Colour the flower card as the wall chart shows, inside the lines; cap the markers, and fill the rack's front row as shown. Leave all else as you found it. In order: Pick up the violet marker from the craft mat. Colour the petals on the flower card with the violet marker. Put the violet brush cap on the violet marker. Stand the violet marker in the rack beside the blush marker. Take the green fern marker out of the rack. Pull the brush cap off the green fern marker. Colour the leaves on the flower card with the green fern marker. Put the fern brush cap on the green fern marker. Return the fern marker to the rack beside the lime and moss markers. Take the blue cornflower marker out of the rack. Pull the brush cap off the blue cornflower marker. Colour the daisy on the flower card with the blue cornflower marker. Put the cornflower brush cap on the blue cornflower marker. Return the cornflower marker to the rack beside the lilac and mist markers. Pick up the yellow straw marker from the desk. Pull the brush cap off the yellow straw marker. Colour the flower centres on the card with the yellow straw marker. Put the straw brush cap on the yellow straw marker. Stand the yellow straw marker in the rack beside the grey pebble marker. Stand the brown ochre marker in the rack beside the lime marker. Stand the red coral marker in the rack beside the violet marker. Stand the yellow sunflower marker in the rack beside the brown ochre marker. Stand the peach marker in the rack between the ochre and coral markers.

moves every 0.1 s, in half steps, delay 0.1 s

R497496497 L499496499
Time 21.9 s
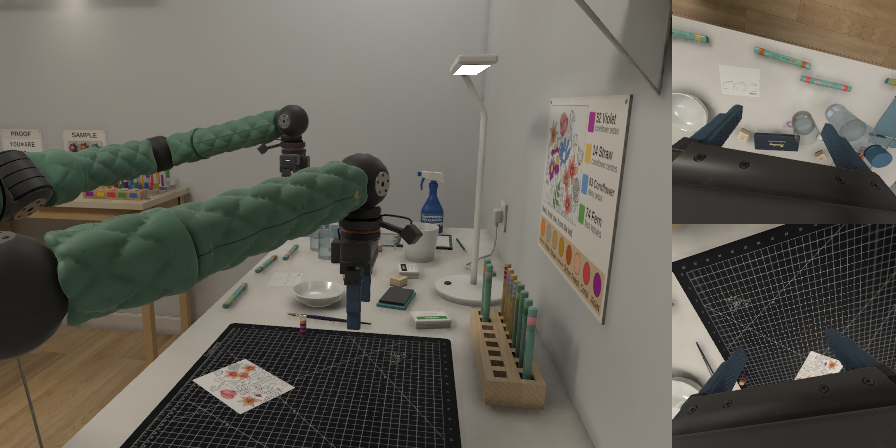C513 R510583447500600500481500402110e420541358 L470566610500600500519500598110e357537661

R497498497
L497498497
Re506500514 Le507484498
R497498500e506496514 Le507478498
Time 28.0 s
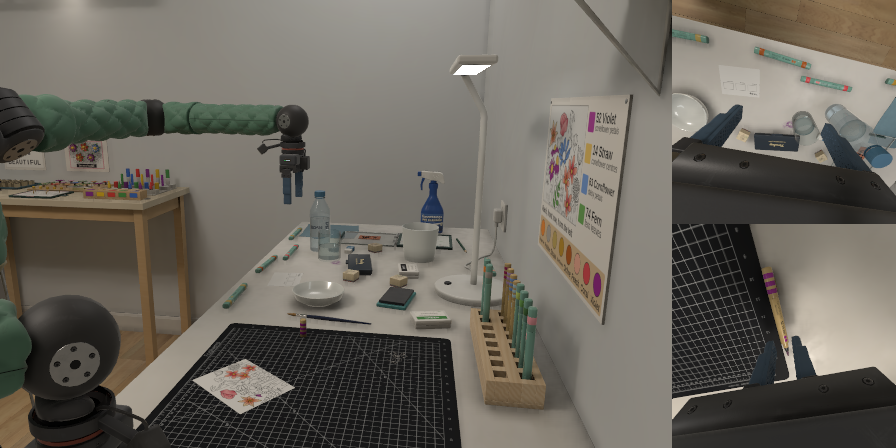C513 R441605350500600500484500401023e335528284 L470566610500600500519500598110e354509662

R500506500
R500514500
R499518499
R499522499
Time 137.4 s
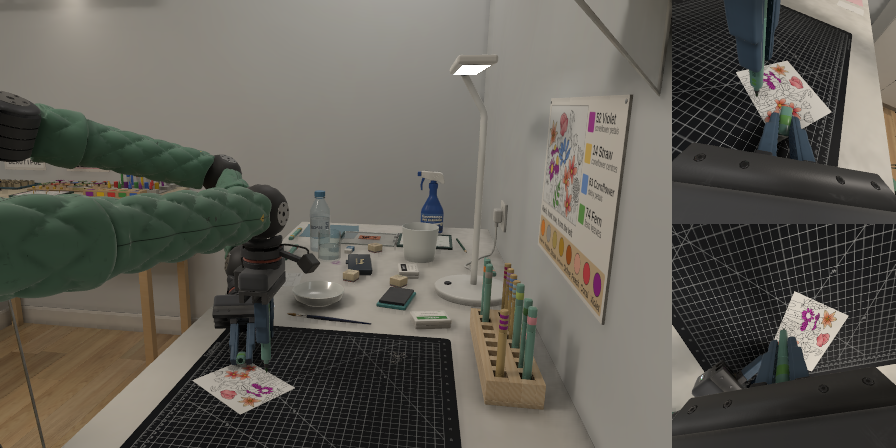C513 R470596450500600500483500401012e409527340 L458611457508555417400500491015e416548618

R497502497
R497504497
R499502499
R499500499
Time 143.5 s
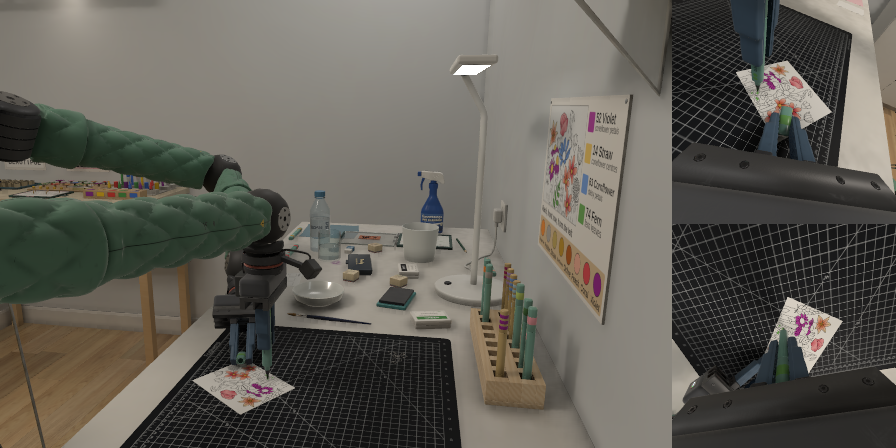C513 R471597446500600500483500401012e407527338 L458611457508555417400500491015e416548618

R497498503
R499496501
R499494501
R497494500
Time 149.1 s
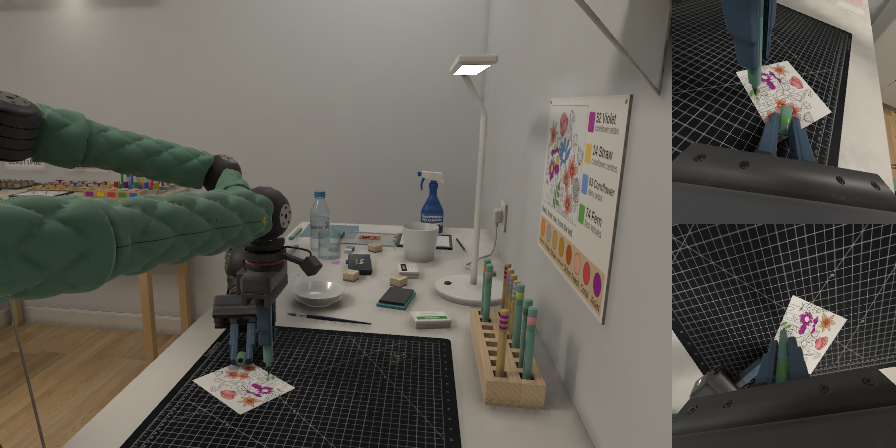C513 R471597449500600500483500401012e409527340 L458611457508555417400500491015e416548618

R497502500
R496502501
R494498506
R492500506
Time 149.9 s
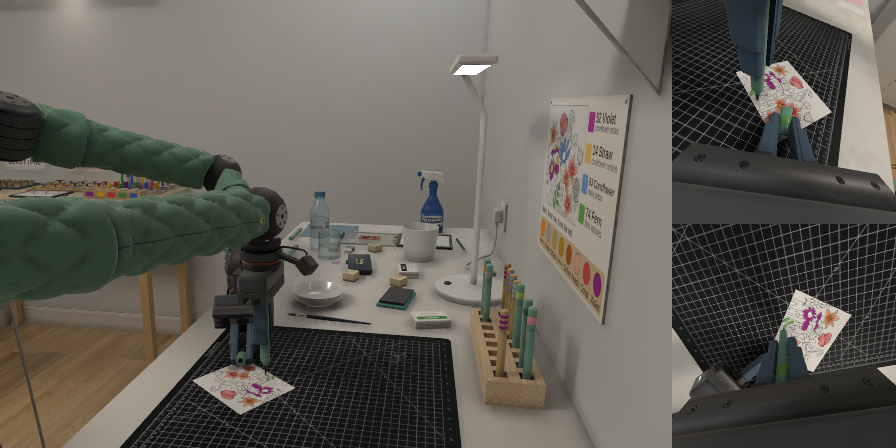C513 R470597450501600500483500401012e409528341 L458611457508555417400500491015e416548618

R497498494
R500498494
R504500493
R507498493
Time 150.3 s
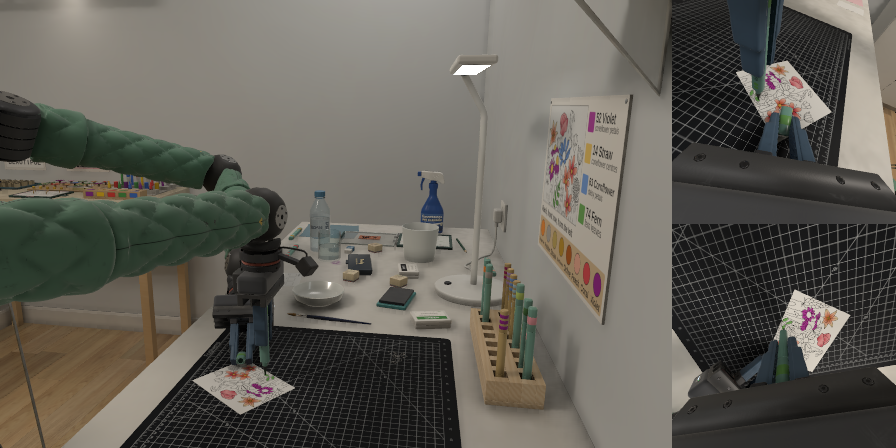C513 R470597450500600500483500401012e409528340 L458611457508555417400500491015e416548618

R507498493
R503496494500500500500
R497494497
R491492497
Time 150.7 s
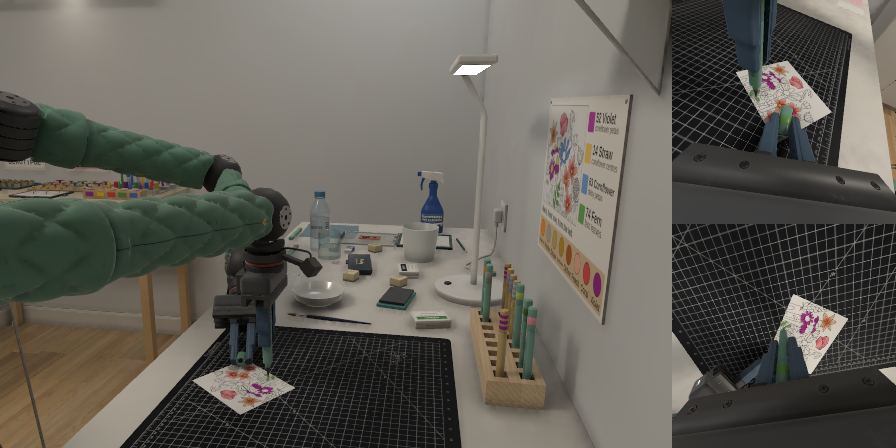C513 R471597449500600500483500401012e409528340 L458611457507555417400500491015e416548618

R487494496
R489496495
R491500494
hold
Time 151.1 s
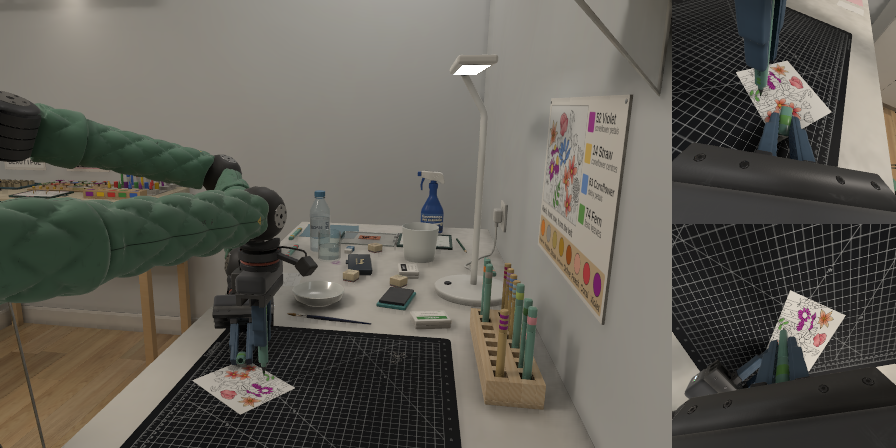C513 R469597448500600500483500401012e408528338 L458611457508555417400500491015e416548618

R497502500
R496500504
R493500504
R492500503
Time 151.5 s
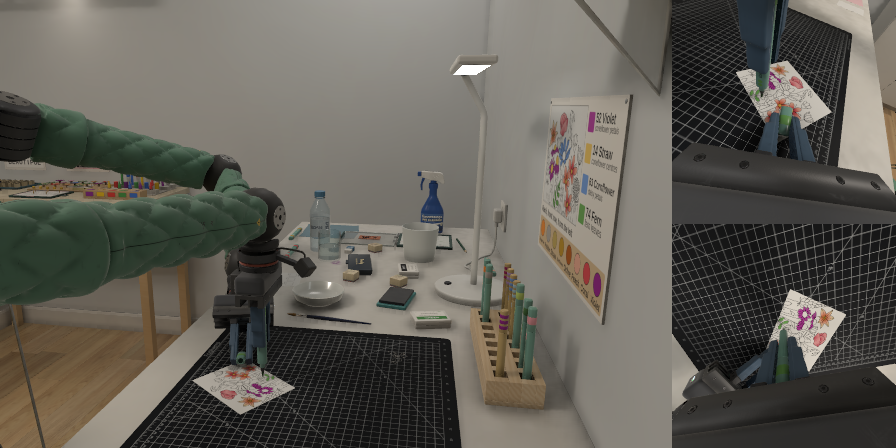C513 R469597449500600500483500401012e408528339 L458611457508555417400500491015e416548618

R493498502
R496498499
R497498494
R503498491e501498501
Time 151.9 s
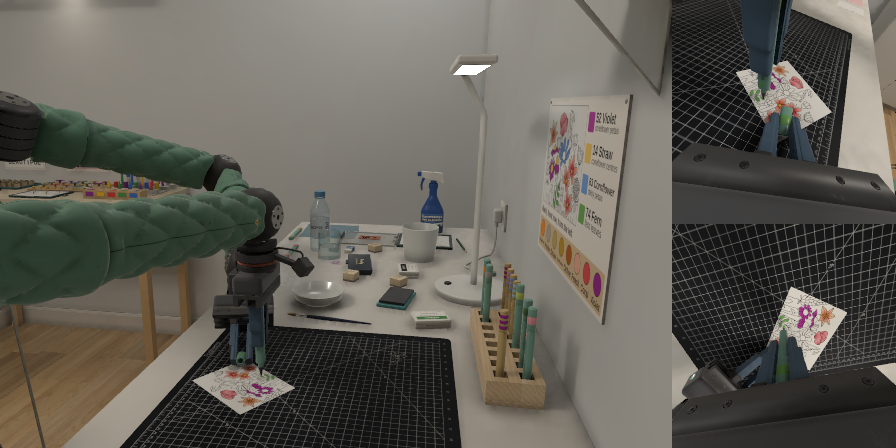C513 R468597449500600500483500401012e408528338 L458611457508555417400500491015e416548618

R507498493
hold
R497498500
R497496500
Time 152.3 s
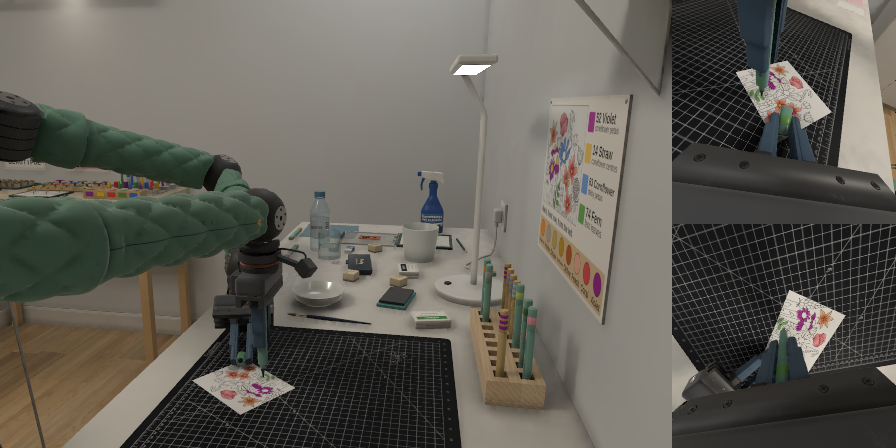C513 R469597448500600500483500401012e408527338 L458611457508555417400500491015e416548618

R499494499
R499494496
R498496490
R497500492
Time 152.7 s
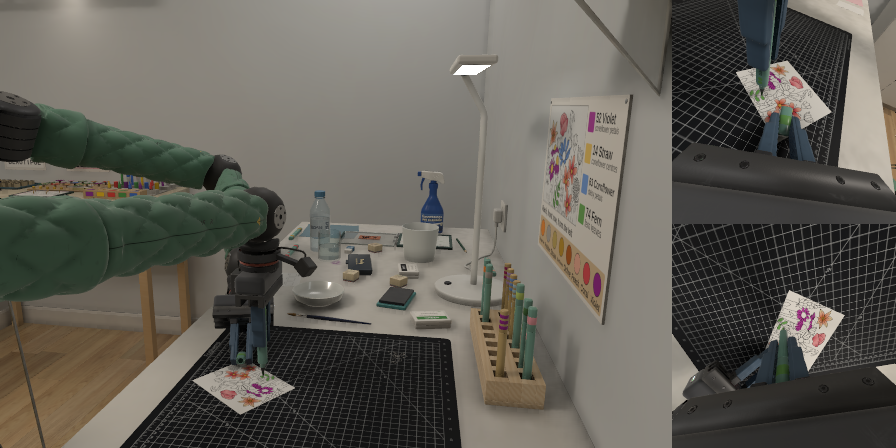C513 R469597448500600500483500401012e408527338 L458611457508555417400500491015e416548618

R497502497
R496502496
R496498493
R497498492
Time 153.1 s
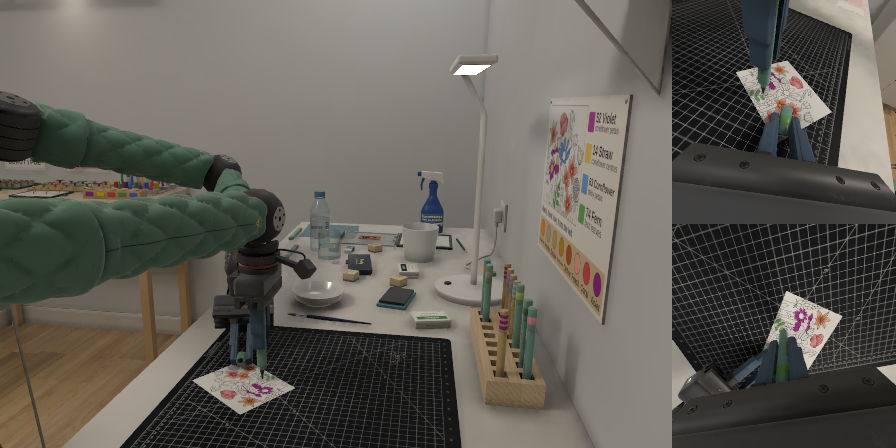C513 R469597446500600500483500401012e407527337 L458611457508555417400500491015e416548618

R498500493
R500498497
R500498503
R499498507
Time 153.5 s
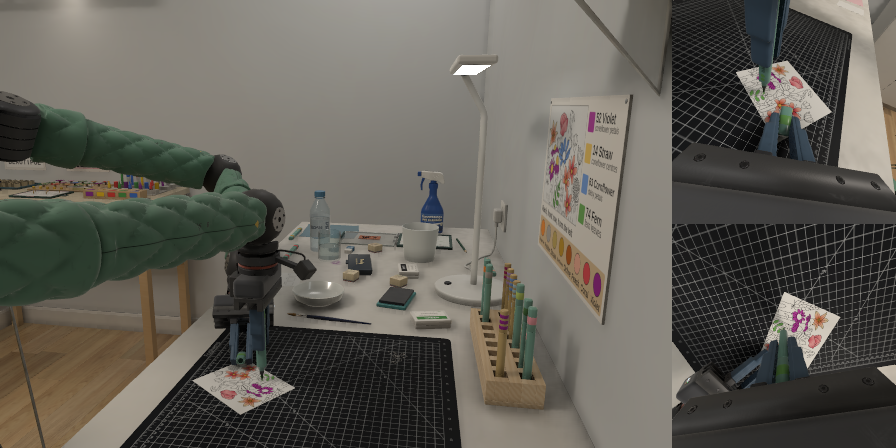C513 R469597446500600500483500401012e407527337 L458611457508555417400500491015e416548618

R499498507
hold
hold
R497496497
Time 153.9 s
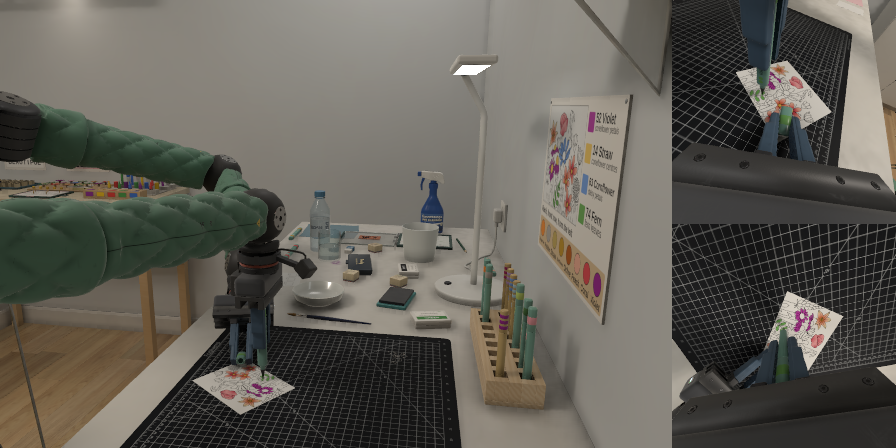C513 R469597447500600500483500401012e407527338 L458611457508555417400500491015e416548618

R497494497
hold
hold
R497496500
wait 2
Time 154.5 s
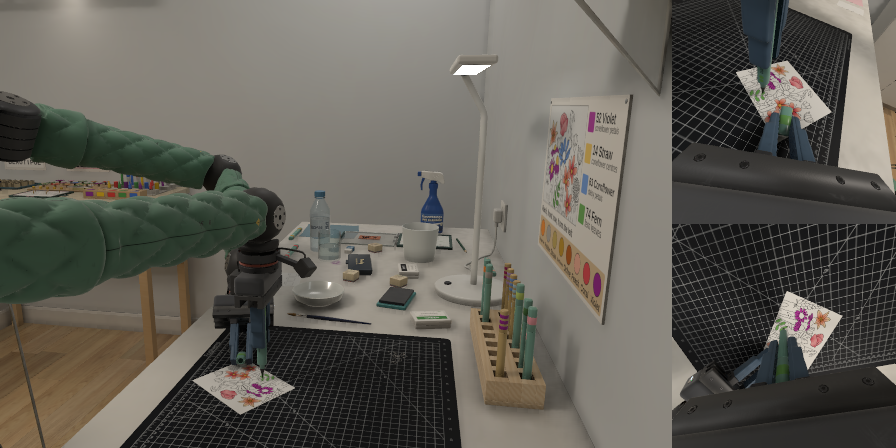C513 R469597447500600500483500401012e407527338 L458611457508555417400500491015e416548618

hold
R493496499
R490496499
R490498499
R492500500
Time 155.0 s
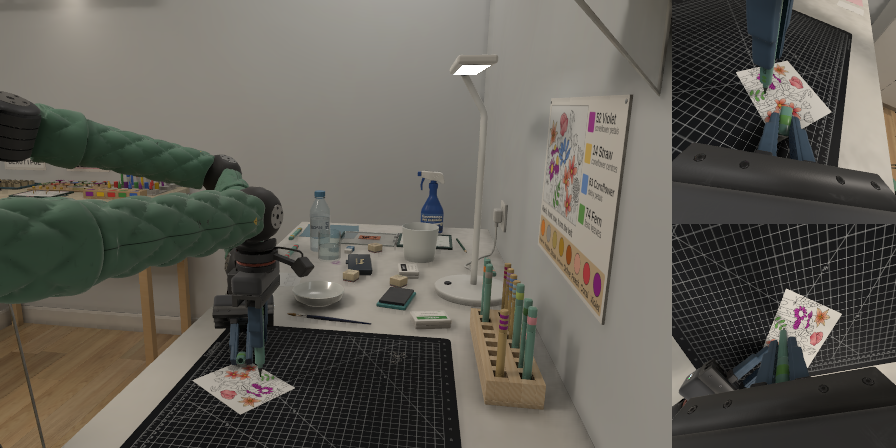C513 R468597447500600500483500401012e407527337 L458611457508555417400500491015e416548618

R496502501
R499502501
R496500501
R493498502
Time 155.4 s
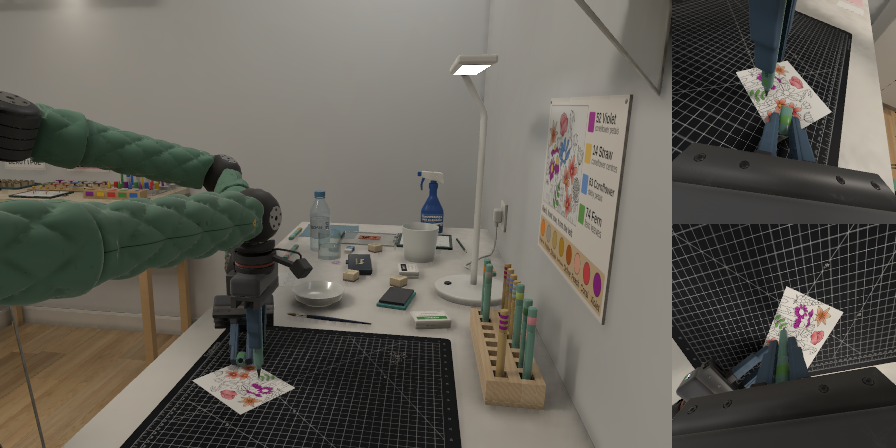C513 R467597447500600500483500401012e407528337 L458611457508555417400500491015e416548618

R496498499
R500498494
hold
R500498494
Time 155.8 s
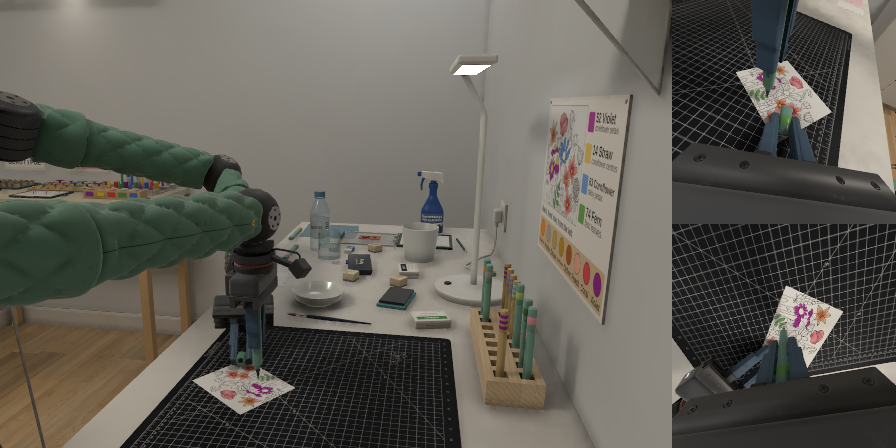C513 R467597447500600500483500401012e407528337 L458611457508555417400500491015e416548618

R500498497
R500498500
R499496501
R497494500
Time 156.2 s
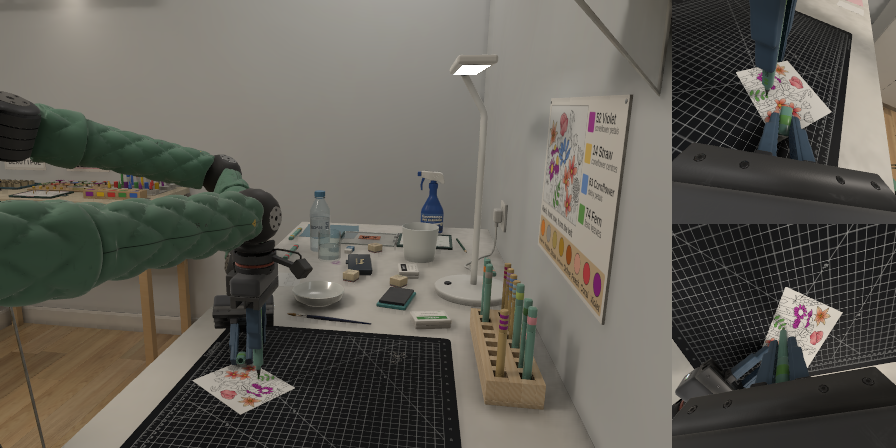C513 R467597447500600500483500401012e407528337 L458611457508555417400500491015e416548618

R494494497
R491496494
R493500496
R496502499
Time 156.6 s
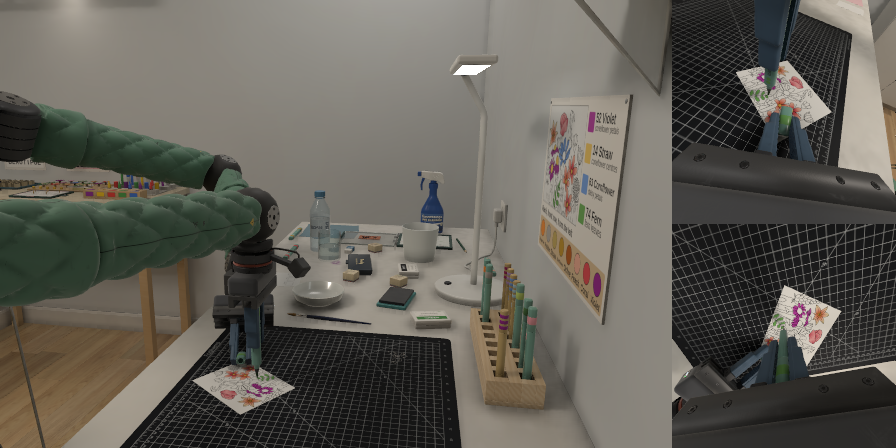C513 R466597447500600500483500401012e406528336 L458611457508555417400500491015e416548618

R494500497
R491498494
hold
R501498499
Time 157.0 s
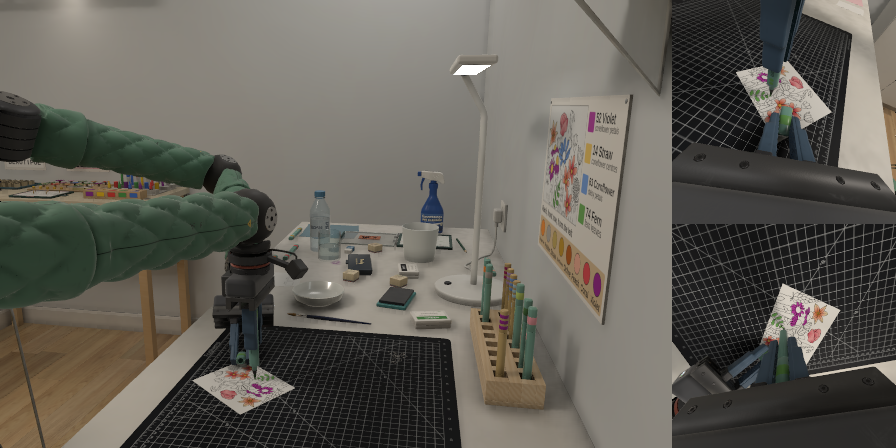C513 R466597446500600500483500401012e406528336 L458611457508555417400500491015e416548618

R504498501
R506498503
R501498501
R496498499
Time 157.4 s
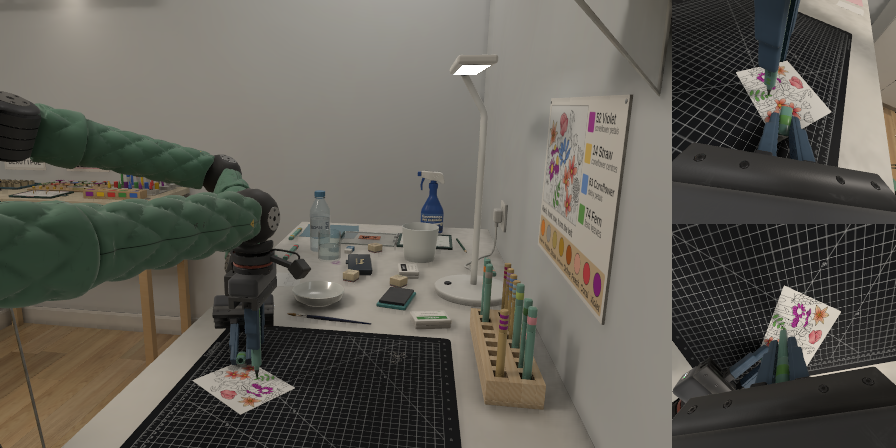C513 R467597447500600500483500401012e406528337 L458611457508555417400500491015e416548618

R496496499
R499494499
R503494497
R504496496e506498508
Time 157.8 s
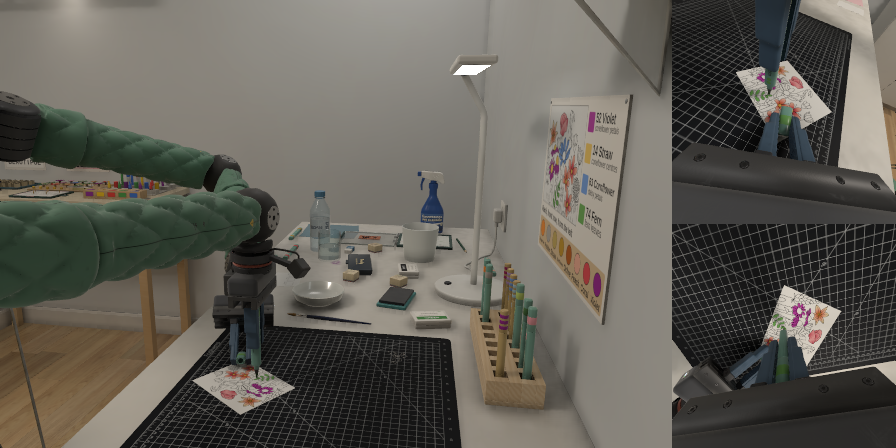C513 R467597447500600500483500401012e406528337 L458611457508555417400500491015e416548618

R501498496
R500500497
R499502496
hold
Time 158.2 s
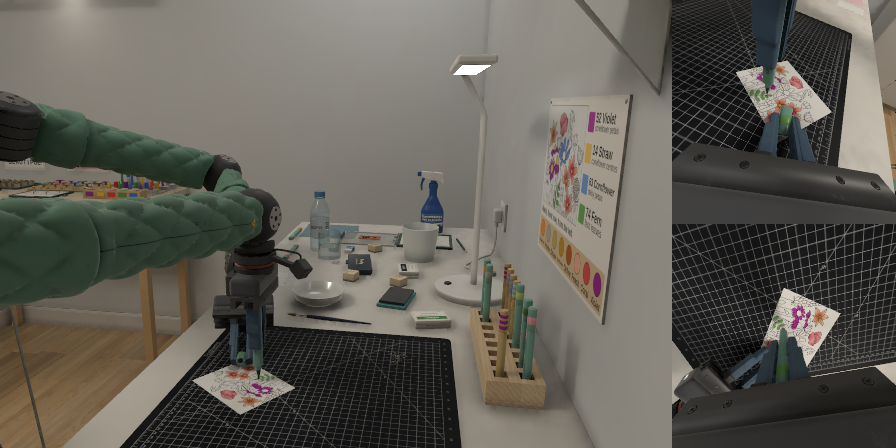C513 R467597446500600500483500401012e406527336 L458611457508555417400500491015e416548618

R499498499
R499498504
R497498503
R497498497
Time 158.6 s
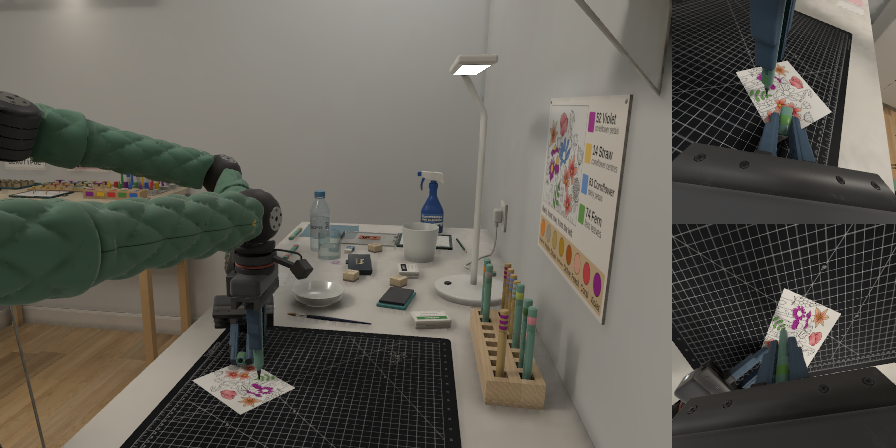C513 R467597447500600500483500401012e407527337 L458611457508555417400500491015e416548618

R497496494
R497494497
R499494499
hold
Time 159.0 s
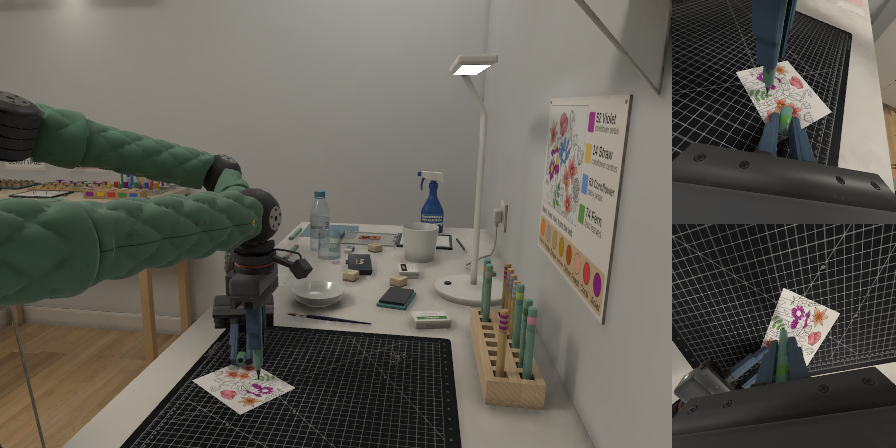C513 R467597446500600500483500401012e406527336 L458611457508555417400500491015e416548618

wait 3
R499494499
R503490497
R514482497
R524478495
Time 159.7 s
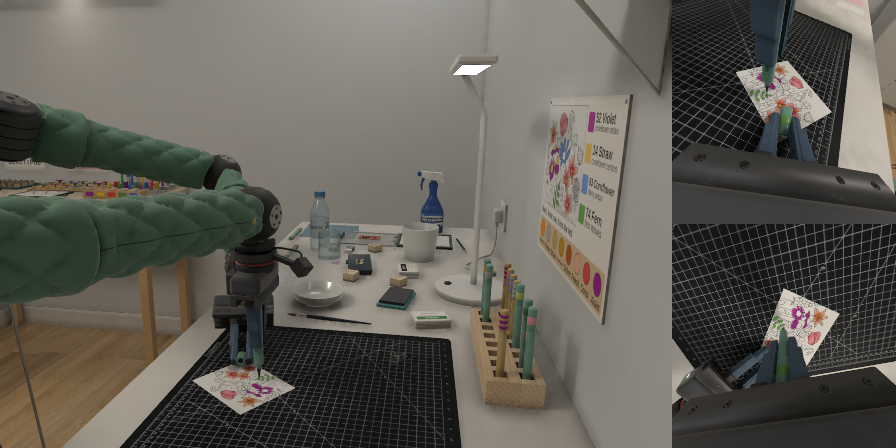C513 R468596446500600500483500401012e406527336 L458611457508555417400500491015e416548618

R524480495
R518484495
R508488497
hold
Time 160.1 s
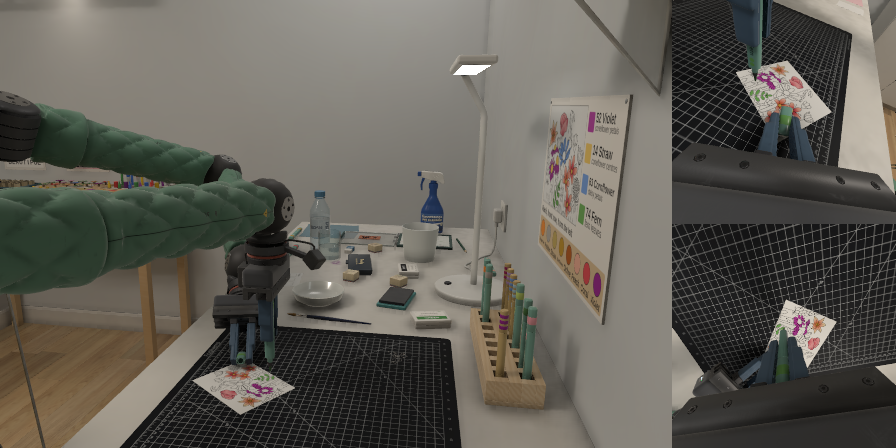C513 R473593445500600500483500401012e407525338 L458611457507555417400500491015e416548618

R499496499
hold
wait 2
R497506506
R495514511
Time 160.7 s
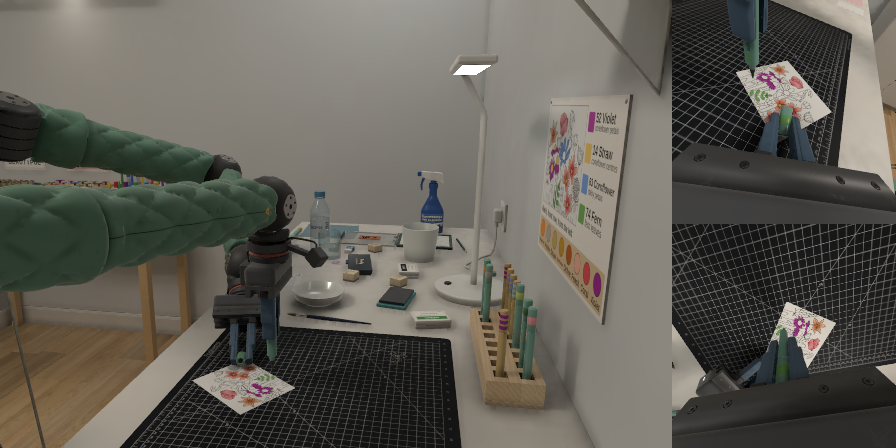C513 R473592445500600500483500401012e408525338 L458611457508555417400500491015e416548618

R495518514
R497516511
R497510506
R497504500
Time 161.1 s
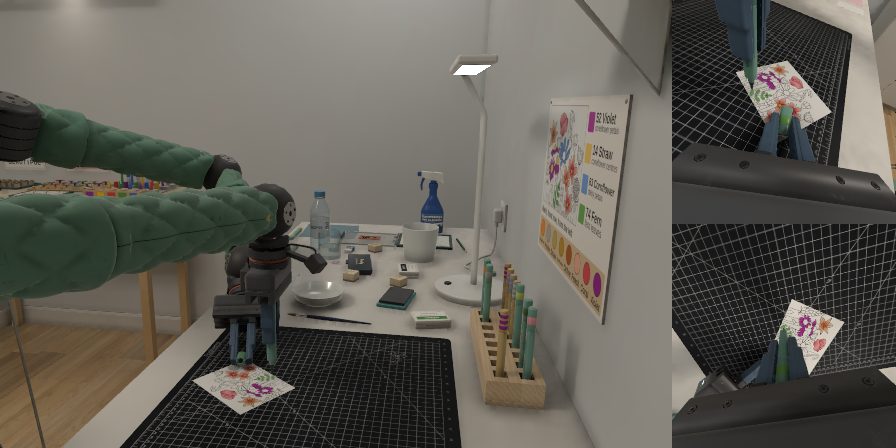C513 R473596448500600500483500401012e409527340 L458611457508555417400500491015e416548618

R497502497e504502507
R496502499
R497500503
R499500504
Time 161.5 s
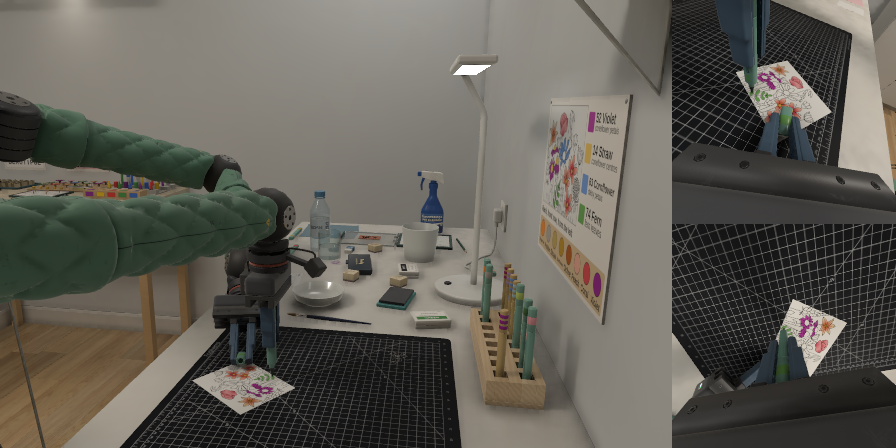C513 R473597448500600500483500401012e409527340 L458611457508555417400500491015e416548618

hold
hold
R499496499
R496494499
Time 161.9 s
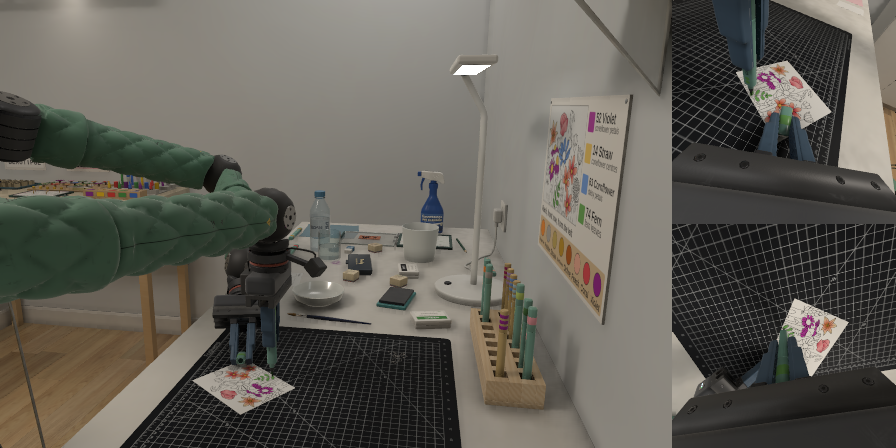C513 R473597449500600500483500401012e409527341 L458611457508555417400500491015e416548618

R487492496
R479494493
R479496493
R486500495
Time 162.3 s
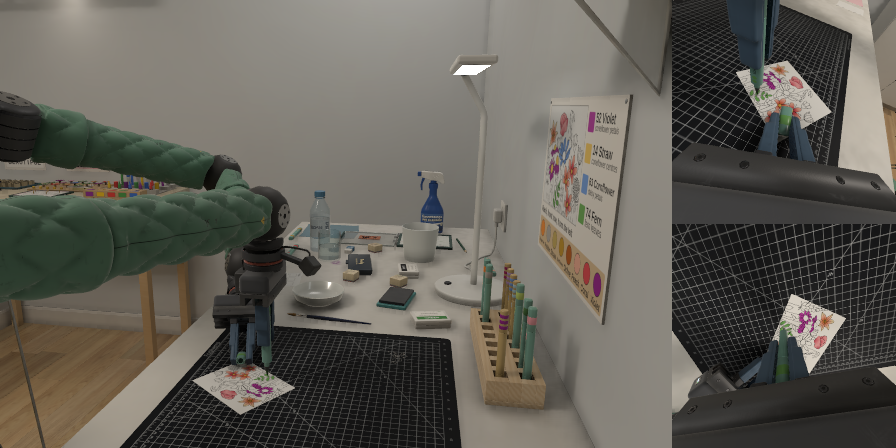C513 R470597448500600500484500401012e408527339 L458611457508555417400500491015e416548618

R491502497
R497502500
R499500501
hold
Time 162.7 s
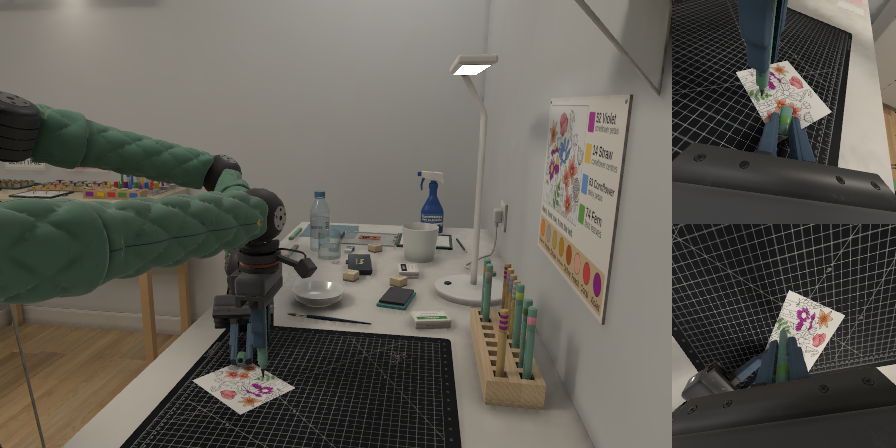C513 R469597448500600500483500401012e408528338 L458611457508555417400500491015e416548618

R496500501
R497498500
R497496500
R497494497
R497492492
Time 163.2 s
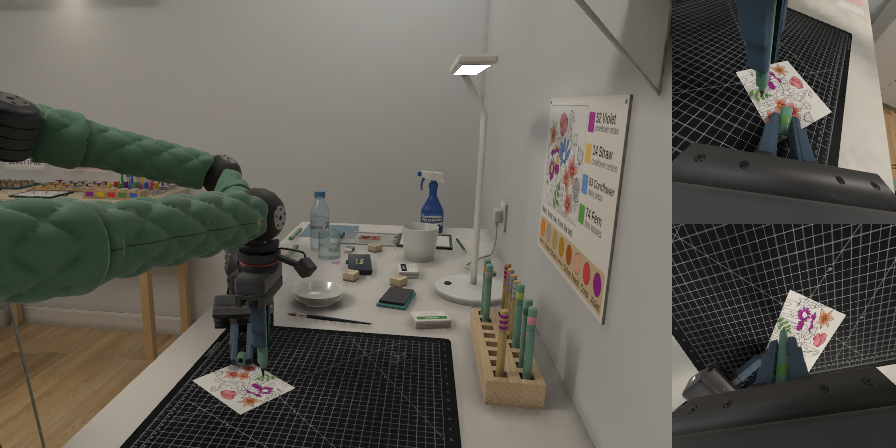C513 R469597448500600500483500401012e408528339 L458611457508555417400500491015e416548618

R497494486
R497496486
R497498492
R497500494
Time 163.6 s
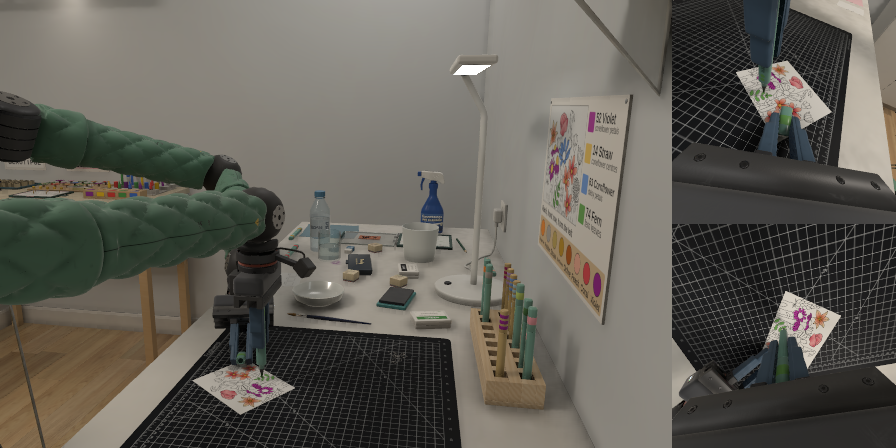C513 R469597446500600500483500401012e407527337 L458611457508555417400500491015e416548618

R499502496
hold
hold
R499496499
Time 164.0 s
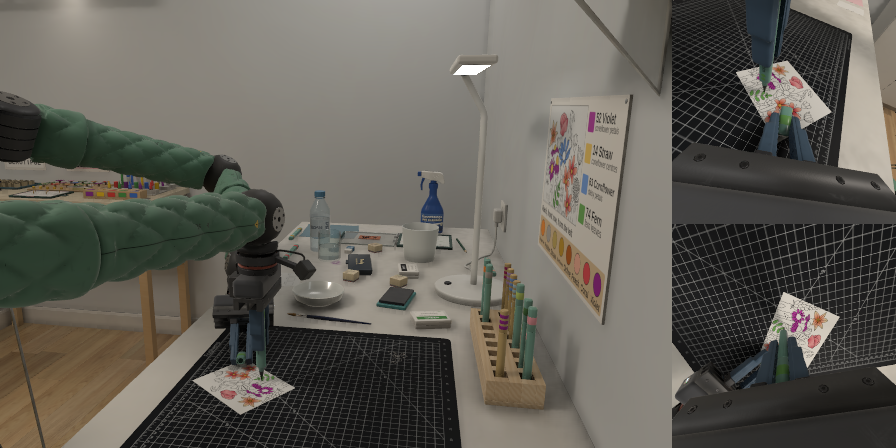C513 R469597445500600500484500401012e406528337 L458611457508555417400500491015e416548618

R497494500
hold
hold
R499496499
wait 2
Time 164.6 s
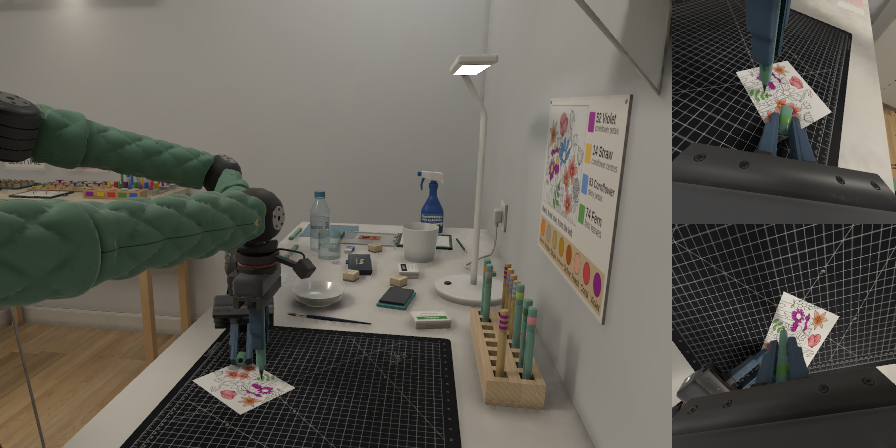C513 R469597446500600500483500401012e406527337 L458611457508555417400500491015e416548618

hold
R499494499
R500492497
R510484496
R518478495
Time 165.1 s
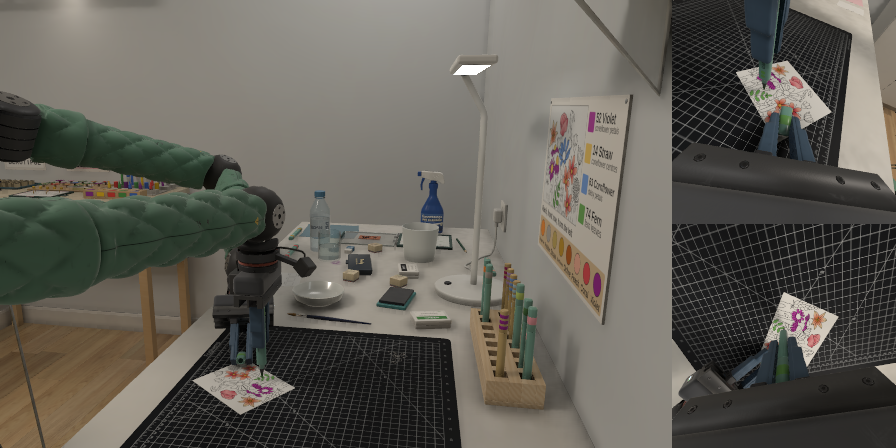C513 R469596445500600500483500401012e406527337 L458611457508555417400500491015e416548618

R520478497e509490511
R515484495
R508488497
hold
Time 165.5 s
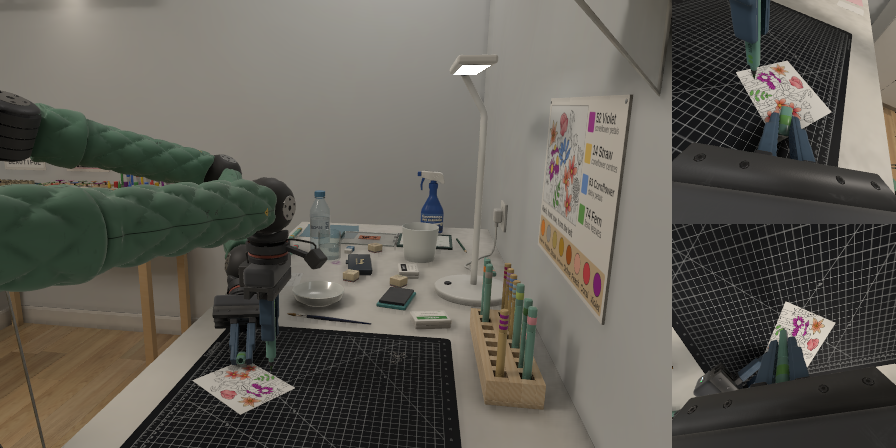C513 R473592445500600500483500401012e407524338 L458611457508555417400500491015e416548618

hold
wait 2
R496490499503500500500 L497498500
R496482499507500498500 L496494501
R494474497515500495500 L497480506500500500500
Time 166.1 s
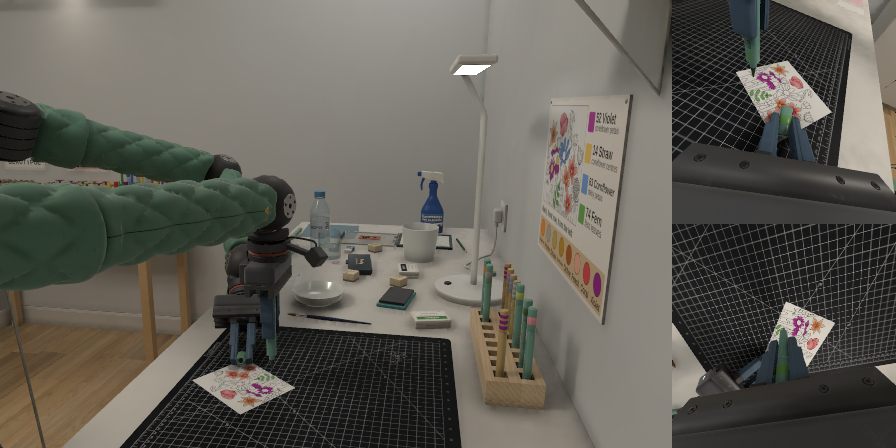C513 R473591445500600501483501401012e407524337 L458610457507556417400500491015e416548618

R490468499527500495500 L502462513499502499500
R487460499539500494500 L506440520496508499500
R483458500552500492500e441548437 L513422524492514500500
R483458497559500490500e430554432 L522410524490520502500
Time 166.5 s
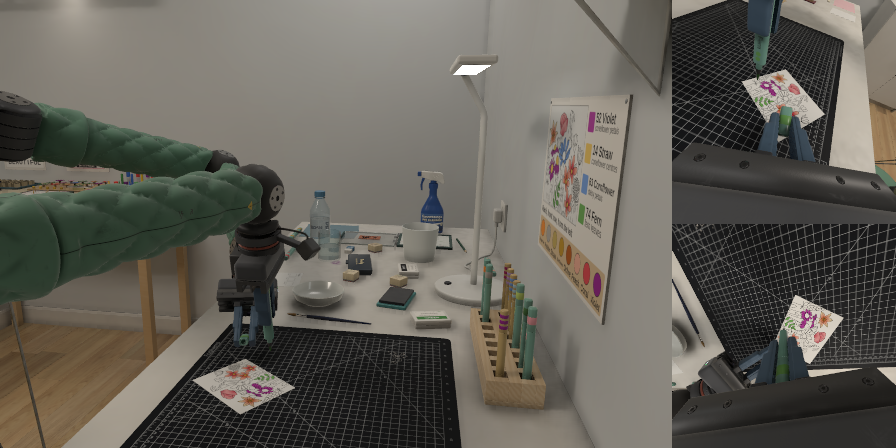C513 R471584445504597524484525404012e400528328 L460601461504554416400500495015e414545622

R483458497562500490500e425566439 L527402524486522500500
R483454497563500489500 L529404522486522500500
R483454497562500490500 L524420518486520500500
R483454497562500490500 L517442511490514502500
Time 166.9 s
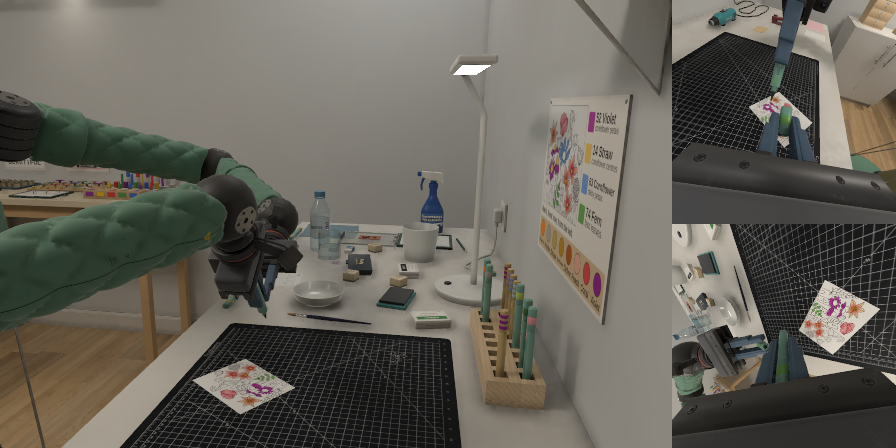C513 R468575445511576564488565425012e384540314 L466582466491546412401500510015e410544625

R483454497562500490500 L510460507494510500500
R484462502554500491500 L504480501
R490472507541500492500
R496486516527500495500
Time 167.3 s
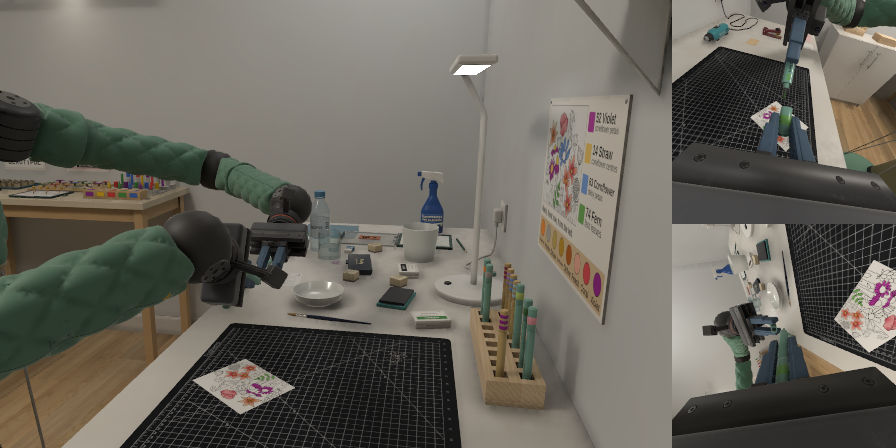C513 R465566445515544589493590457012e369556308 L468575468485542411401500516015e410545625

R499496521516500498500e502536518 L499498501
R499500521507500498500e510518515
R497502514
R497498506
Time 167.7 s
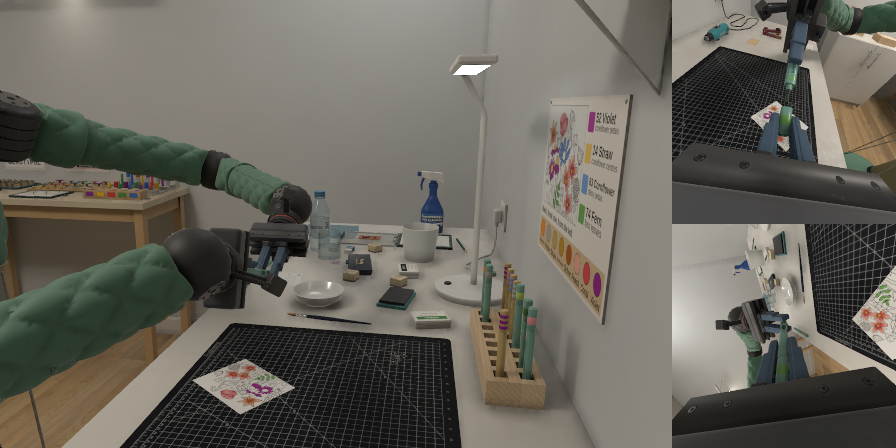C513 R465566449516534593494594466012e367563310 L468575468485542411401500516015e410545625

hold
R499498499
hold
hold
